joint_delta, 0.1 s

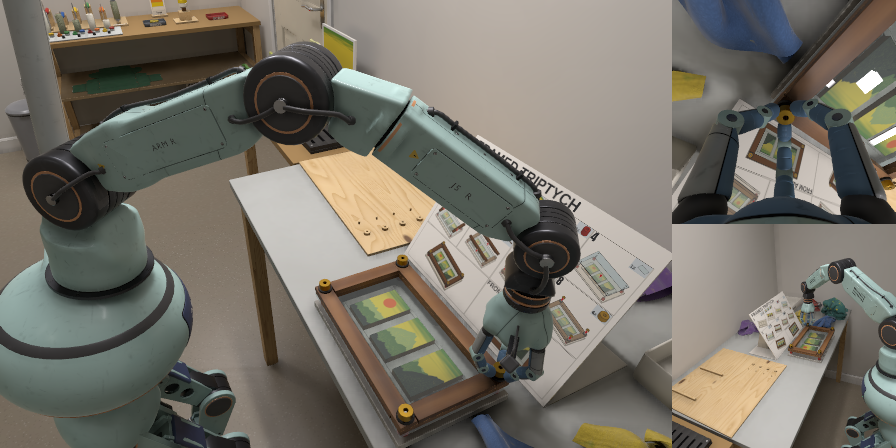R joints 40 53 63 6 58 -142, 480 -411 876, 0 1 -100, -17 99 1, 16, tips 0 -14 146, 16 7 146, -14 9 146. Torso joints 275. Base. Camera 63 -712 1478, 34 73 -59, 91 -42 -1

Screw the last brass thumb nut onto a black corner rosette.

R500496507496496777485t500512494i483492491m515490491 B500500500
